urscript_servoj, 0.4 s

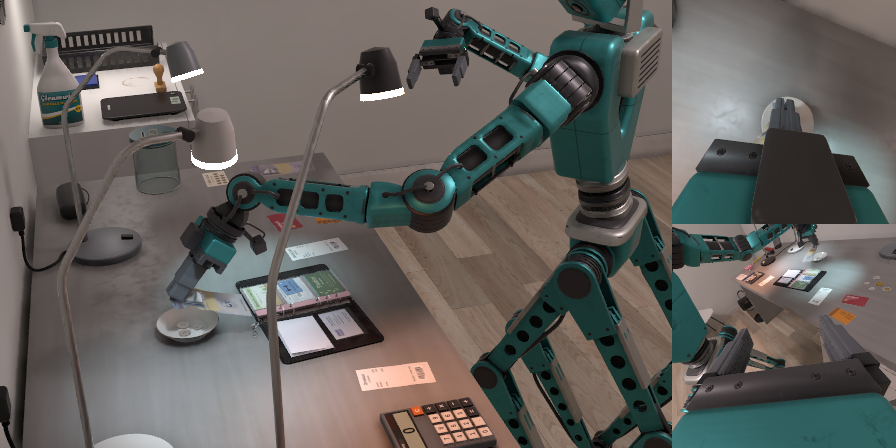R joints 41 35 -24 97 -65 86 -47, 432 -93 254, -18 92 -34, 98 14 -15, 94. L joints 39 56 -15 53 33 -60 34, 524 704 102, 42 48 -77, 78 -62 4, 2. Torso joints 142. Camera -439 1765 905, 47 -77 -44, -86 -51 -3
servoj([0.7169, 0.6137, -0.4258, 1.6919, -1.1405, 1.5032, -0.8282]) # right
rq_move(0) # right
servoj([0.6729, 0.9850, -0.2579, 0.9336, 0.5819, -1.0537, 0.5969]) # left
rq_move(250) # left
set_torso([0.142])

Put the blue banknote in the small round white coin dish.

servoj([0.7171, 0.6133, -0.4259, 1.6907, -1.1397, 1.5041, -0.8290]) # right
servoj([0.8536, 0.8174, -0.3198, 0.5415, 0.4595, -0.7658, 0.5357]) # left
rq_move(242) # left
